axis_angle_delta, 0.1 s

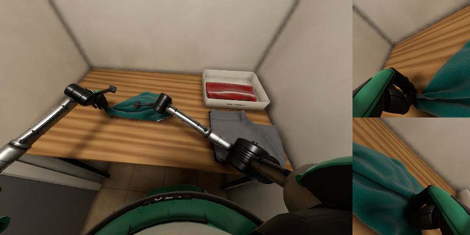R 540 15 16, 8 0 -100, 100 -4 8, 0, tips 14 51 120, 19 56 125, 4 54 123, -12 53 121, -28 55 109. L 570 308 54, 6 3 -100, -94 -32 -7, 0, tips 15 -46 122, 21 -58 126, 5 -55 125, -13 -50 121, -28 -52 109. Base. Head -7 49. Camera 114 -9 526, 59 -8 -81, -12 -99 1

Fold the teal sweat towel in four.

right position: 0.0 -0.1 0.6; rotation: 0.12 0.99 -0.02 0.5; thumb: 0.6 2.6 -1.6; index: 0.1 -1.9 -0.8; middle: 0.1 -0.8 -0.4; ring: 0.0 -0.1 0.0; little: 0.0 0.0 0.0
left position: 0.0 0.0 0.0; gripper: 0.0; thumb: 0.5 -3.2 -2.0; index: -0.2 2.5 -1.2; middle: 0.1 1.1 -0.5; ring: 0.0 0.0 0.0; little: 0.0 0.0 0.0
base: 0.0 0.0 0.0
